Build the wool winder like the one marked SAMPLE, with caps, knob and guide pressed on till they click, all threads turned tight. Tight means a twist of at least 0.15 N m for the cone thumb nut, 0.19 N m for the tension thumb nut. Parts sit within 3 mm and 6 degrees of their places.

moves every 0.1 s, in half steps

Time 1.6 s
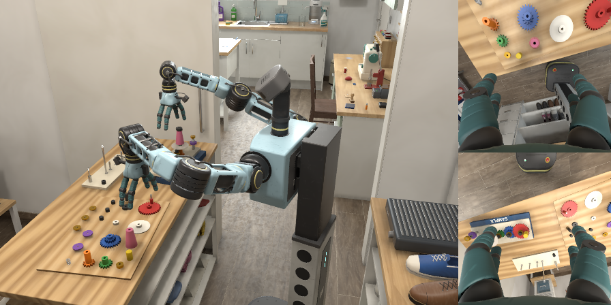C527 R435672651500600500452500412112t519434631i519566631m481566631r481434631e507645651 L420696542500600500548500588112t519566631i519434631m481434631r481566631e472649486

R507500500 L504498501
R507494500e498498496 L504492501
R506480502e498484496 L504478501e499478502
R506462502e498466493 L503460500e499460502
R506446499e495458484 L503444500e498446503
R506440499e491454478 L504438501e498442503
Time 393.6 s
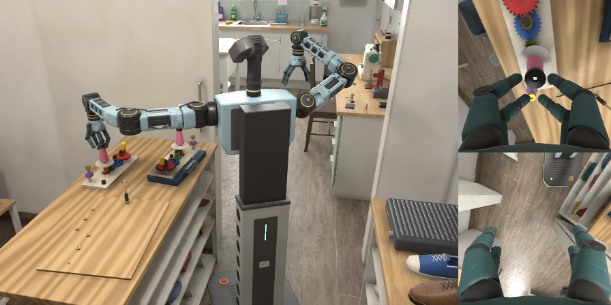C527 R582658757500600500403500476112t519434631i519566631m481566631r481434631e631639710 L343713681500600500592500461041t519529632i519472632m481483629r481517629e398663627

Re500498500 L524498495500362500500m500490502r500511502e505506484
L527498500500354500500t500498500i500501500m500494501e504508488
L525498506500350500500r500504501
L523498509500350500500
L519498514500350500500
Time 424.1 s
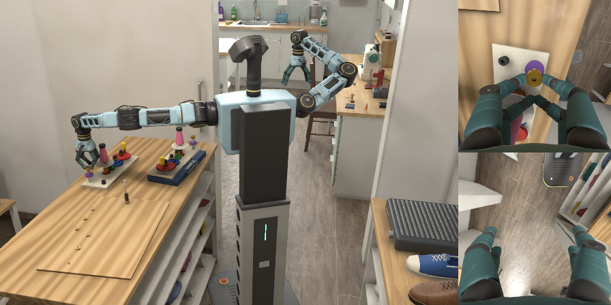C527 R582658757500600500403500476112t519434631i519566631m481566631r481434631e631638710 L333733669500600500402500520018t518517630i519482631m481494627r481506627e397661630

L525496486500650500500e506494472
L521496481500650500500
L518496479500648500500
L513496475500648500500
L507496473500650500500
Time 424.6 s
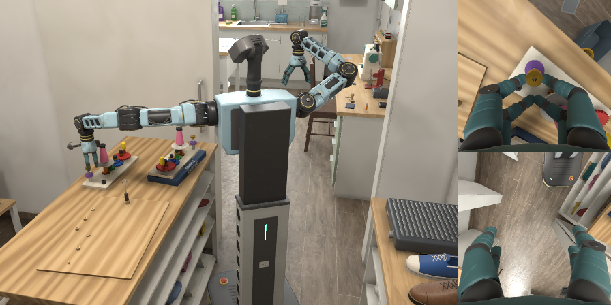C527 R582658757500600500403500476112t519434631i519566631m481566631r481434631e631638710 L337733666501600500471500596018t518517630i519482631m481494627r481506627e398659625

L503496472500650500500
L497496473502650501500
L492496474502650501500
L488496476502648501500e500504497
L483496480500648500500e500510503
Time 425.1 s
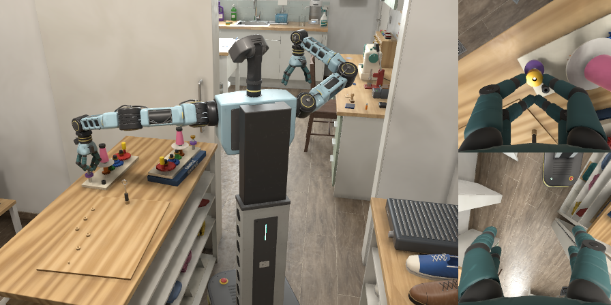C527 R582658757500600500403500476112t519434631i519566631m481566631r481434631e631638710 L336733661501600500571500570018t518517630i519483631m481494627r481506627e399658623

L479496485499648502500e498514506
L478496489500650503500
L479496495502642501500
L485496497500602500500
L491496498500556500500
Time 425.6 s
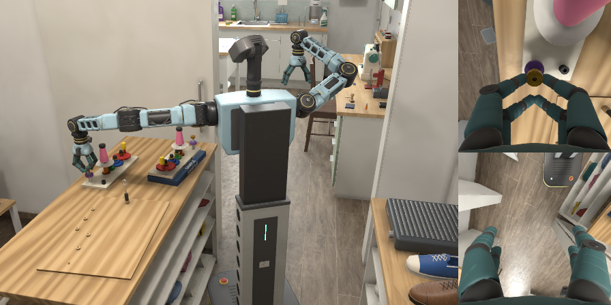C527 R582658757500600500403500476112t519434631i519566631m481566631r481434631e631638710 L331733659500600500599500484018t518517630i519483631m481494627r481506627e398660625

hold
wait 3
Lt500492498i500512496m500505498r500496498
L503498500t500499500i500499500m500499500r500499500
Lt500502500i500498500m500498500r500502500
L504498498500490500500t500504500i500496500m500496500r500504500
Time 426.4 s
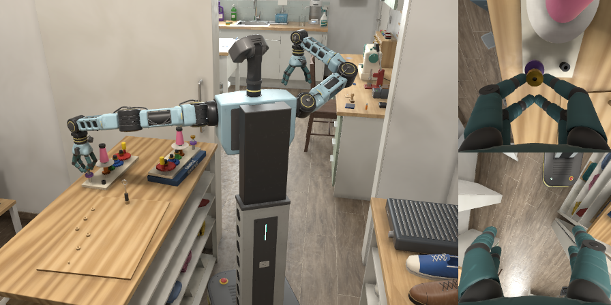C527 R582658757500600500403500476112t519434631i519566631m481566631r481434631e631638710 L331733659500600500598500479021t518519631i519481631m481492627r481507627e398661626

L510498500500452500500t500508500i500493500m500489502r500512502
L517498500500406500500t500508500i500493500m500486503r500514503
L523498502500372500500t500504500i500496500m500487503r500514503
L524496505500356500500m500491502
L523498509500352500500m500494501r500506501
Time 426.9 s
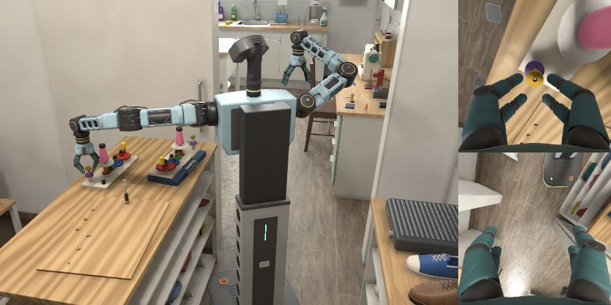C527 R582658757500600500403500476112t519434631i519566631m481566631r481434631e631638710 L334733660500600499591500541035t518526631i519475631m481478630r481522630e399659624

L519498514500350500500m500496501
L515498516500350500500r500502501
L513498519500350500500e498502503
L506498522500350500500e499510504
L502498524500350500500r500501500
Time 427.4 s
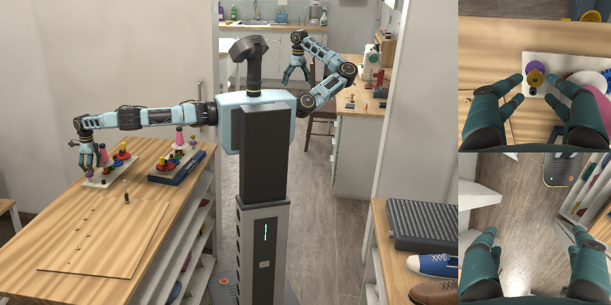C527 R582658757500600500403500476112t519434631i519566631m481566631r481434631e631638710 L337733664501600500507500600035t518526631i519475631m481475631r481525631e399659623

L496498522499350502500
L493498520499350502500
L488498516500350500500
L483498513500350500500
L481498509500350500500
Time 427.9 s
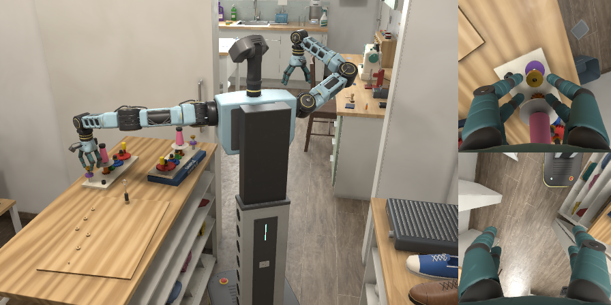C527 R582658757500600500403500476112t519434631i519566631m481566631r481434631e631638710 L335733668501600500415501553035t518526631i519475631m481475631r481526631e397661628

L479498505500350500500
L478498499499350502500
L479498495499352502500
L481498489499352502500
L483498485500350500500
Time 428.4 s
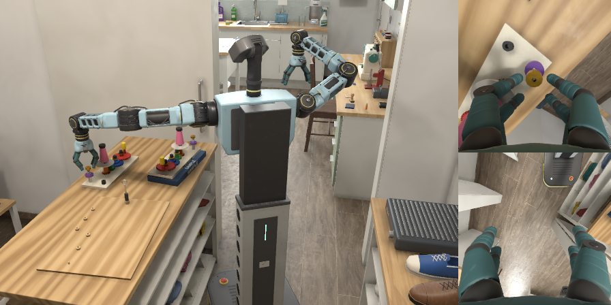C527 R582658757500600500403500476112t519434631i519566631m481566631r481434631e631638710 L330733668500600500413500450035t518526631i519475631m481475631r481526631e396663633

L487498481502350501500
L491498478500350500500
L495498476500350500500
L501498476500350500500
L506498475499350502500
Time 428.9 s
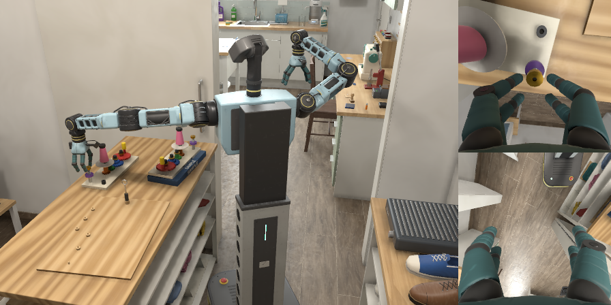C527 R582658757500600500403500476112t519434631i519566631m481566631r481434631e631638710 L327733664500600500504500400035t518526631i519475631m481475631r481526631e396663633

L509498477499358502500
L509498484500400500500
L507498490500446500500
hold
L504498498500494500500
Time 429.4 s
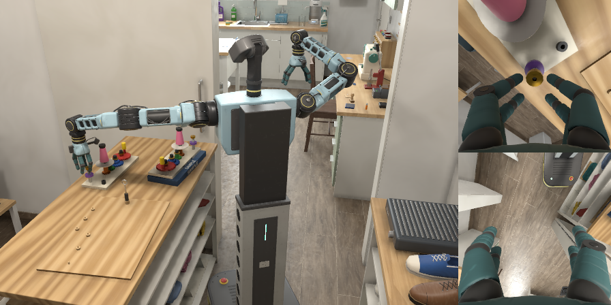C527 R582658757500600500403500476112t519434631i519566631m481566631r481434631e631638710 L328733661500600500564500423035t518526631i519475631m481475631r481526631e397661630

hold
hold
hold
L501498498t500490500i500505500m500505500r500490500
L500498497502498501500
Lt500495500i500505500m500505500r500495500
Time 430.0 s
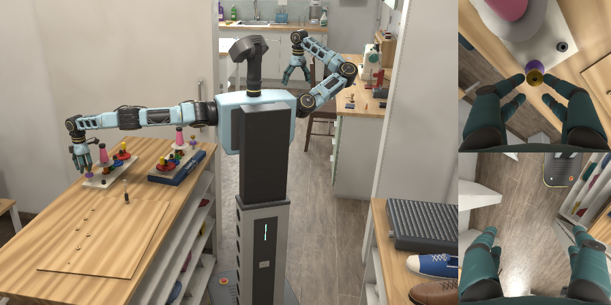C527 R582658757500600500403500476112t519434631i519566631m481566631r481434631e631638710 L328733661500600500565500424024t518519631i519478631m481478631r481519631e397661630

L500498497500500500500t500499500i500505500m500505500r500495500
L501498498i500505500m500505500
L501498498500500500500t500499500i500501500m500501500r500499500
Lt500493497i500508497m500508497r500492497
L503498500500508500500t500487495i500516493m500515493r500485493
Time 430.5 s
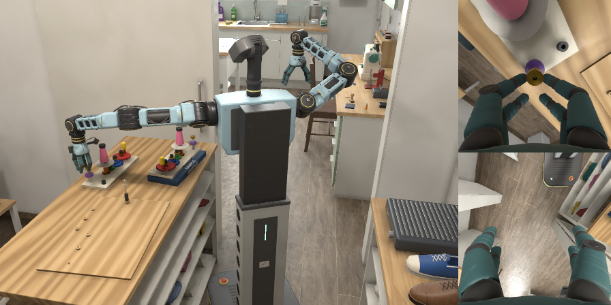C527 R582658757500600500403500476112t519434631i519566631m481566631r481434631e631638710 L328733661500600500565500424020t518518631i519482631m481485630r481514630e397661630

L499498504500550500500t500484493i500522490m500520490r500480490
L496498512500596500500t500485494i500521491m500515493r500485493
L496496519500628500500i500522491
L499496522500644500500
L503496522500648500500
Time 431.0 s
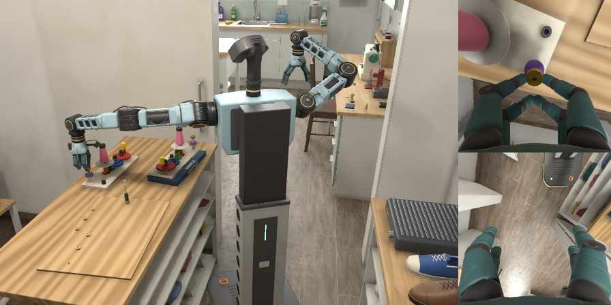C527 R582658757500600500403500476112t519434631i519566631m481566631r481434631e631638710 L327733664500600500496500400018t518517630i519482631m481493626r481505626e396663633

L510496520500650500500
L514496518500650500500
L518496516500650500500
L522496511500650500500
L525496506500650500500
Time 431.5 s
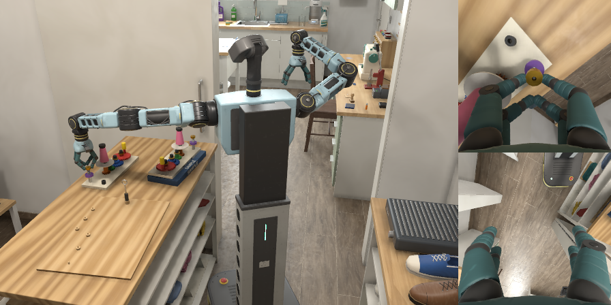C527 R582658757500600500403500476112t519434631i519566631m481566631r481434631e631638710 L330733669500600500410500456018t518516630i519482631m481493626r481505626e396663633

L526496499500650500500
L526496495500650500500
L526496489500650500500
L523496485500650500500e506488472
L520496480500650500500
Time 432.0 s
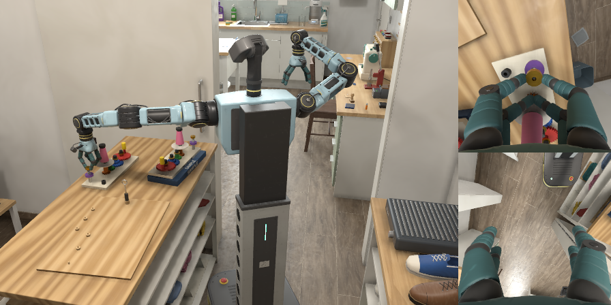C527 R582658757500600500403500476112t519434631i519566631m481566631r481434631e631638710 L335733668501600500419501559018t518516630i519482631m481493626r481505626e397659629

L515496476500650500500
L510496473500650500500
L506496472500650500500
L500496470500650500500
L494496471502650501500
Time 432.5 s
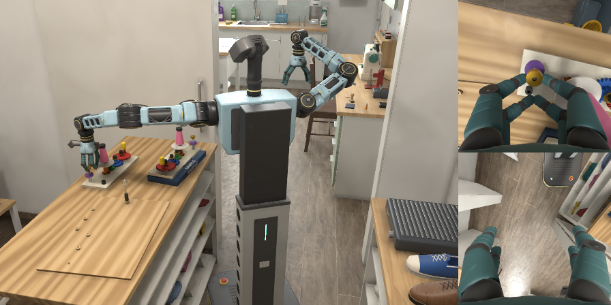C527 R582658757500600500403500476112t519434631i519566631m481566631r481434631e631638710 L337733663501600499515501599018t518517630i519482631m481493626r481505626e398657624

L490496473502650501500
L485496477502650501500
L480496480500650500500e498514503
L476496485500650500500
L476496492502650501500
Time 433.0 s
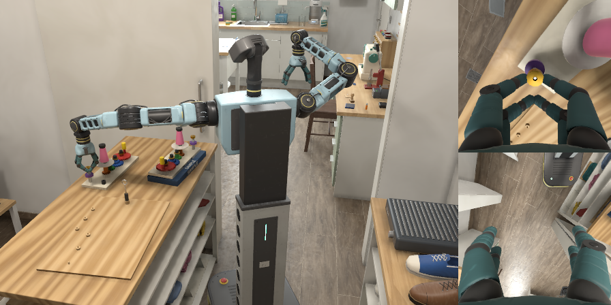C527 R582658757500600500403500476112t519434631i519566631m481566631r481434631e631638710 L334733659501600499590500543018t518518630i519483631m481493626r481505626e399658624

L476496495502642501500
L484496498502602501500
hold
hold
hold
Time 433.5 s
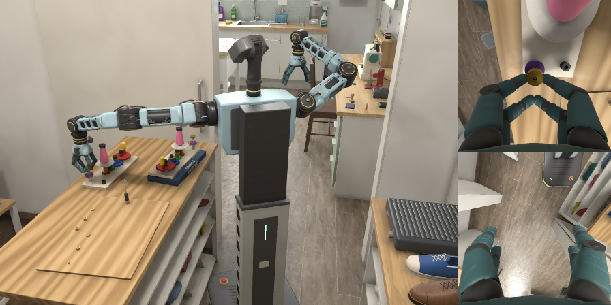C527 R582658757500600500403500476112t519434631i519566631m481566631r481434631e631638710 L331733659500600499598500478018t518517630i519483631m481493626r481505626e398659626

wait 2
Lt500492498i500511496m500505498r500495498
L502498501t500499500i500499500m500499500r500499500
Lt500502500i500498500m500498500r500502500
L503498500500492500500t500504499i500496500m500496500r500504500
L510498500500452500500t500507500i500493500m500490502r500513502
L517498500500406500500t500508500m500488503r500515503
L523498502500372500500t500504500m500488503r500514503
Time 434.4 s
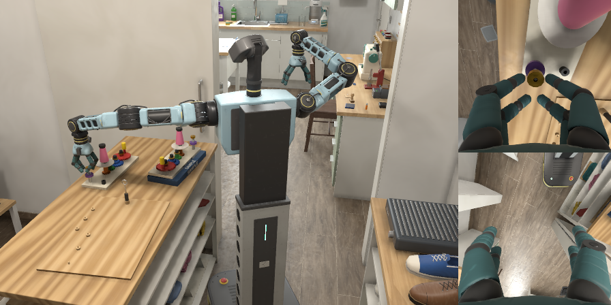C527 R582658757500600500403500476112t519434631i519566631m481566631r481434631e631638710 L332733660500600499600500501032t518525631i519477631m481485628r481515628e398659626

L525498503500358500500t500501500m500491502r500510502
L524498508500352500500m500494502r500506502
L521498513500350500500r500504501
L515498516500350500500m500497501e500504497
L512498521500350500500
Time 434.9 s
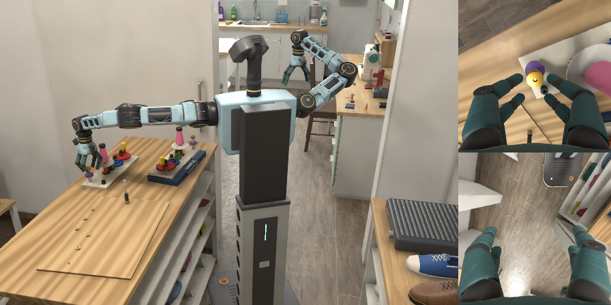C527 R582658757500600500403500476112t519434631i519566631m481566631r481434631e631638710 L336733662500600499549500587035t518526631i519475631m481476631r481525631e399657624

L506498522500350500500
L502498521500350500500
L497498520500350500500
L493498520500350500500
L487498518500350500500
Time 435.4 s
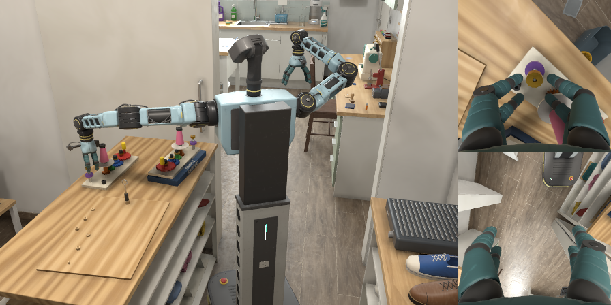C527 R582658757500600500403500476112t519434631i519566631m481566631r481434631e631638710 L336733667501600500446500584035t518526631i519475631m481474631r481525631e398658626

L483498513499350502500
L480498510499350502500
L479498505500350500500
L480498500500350500500
L481498496500350500500
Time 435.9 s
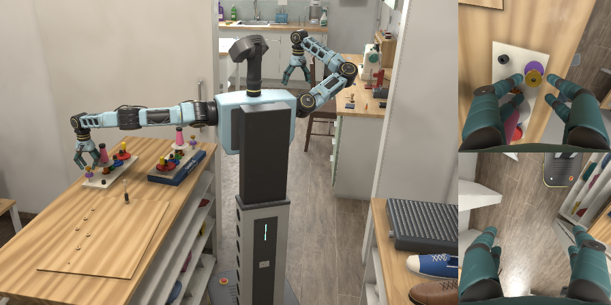C527 R582658757500600500403500476112t519434631i519566631m481566631r481434631e631638710 L332733669501600500400501502035t518526631i519475631m481474631r481525631e396661632

L481498489500350500500
L483498485500350500500
L487498481499350502500
L491498478499350502500
L496498475499350502500
